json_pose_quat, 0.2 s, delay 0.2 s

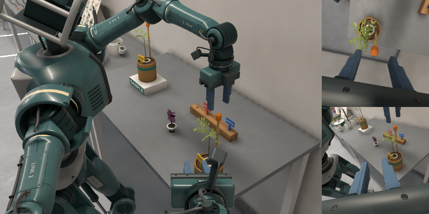R 379 -387 1186, 3 94 -33, 100 -5 -5, 24. L 491 -84 1139, 0 0 -100, 87 50 0, 50. Base. Camera 305 -865 1675, 2 82 -57, 100 -6 -5
{"right": {"position": [0.379, -0.387, 1.186], "rotation": [0.412, -0.603, -0.551, -0.404], "gripper": 0.024}, "left": {"position": [0.491, -0.084, 1.139], "rotation": [0.000, 0.502, 0.865, 0.002], "gripper": 0.050}, "base": [0.000, 0.000, 0.000]}

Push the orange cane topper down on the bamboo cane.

{"left": {"position": [0.491, -0.083, 1.162]}}
